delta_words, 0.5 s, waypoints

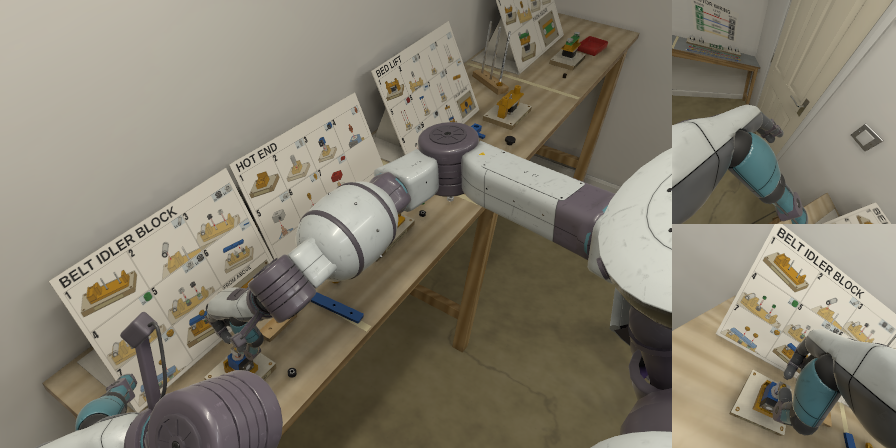R -186 926 719, 0 100 0, -76 0 65, 7, tips 24 39 132, 26 77 134, 8 54 92. L -287 593 348, -42 61 67, 74 -19 64, 119, tips 21 14 152, 30 -130 154, 6 -130 154. Base. Camera 1017, 0 65 76, 100 0 0

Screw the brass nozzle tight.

R up 4 tipaway 0 open 7t500495501i499506501m501500501 L up 1 tipaway 0 B500500500
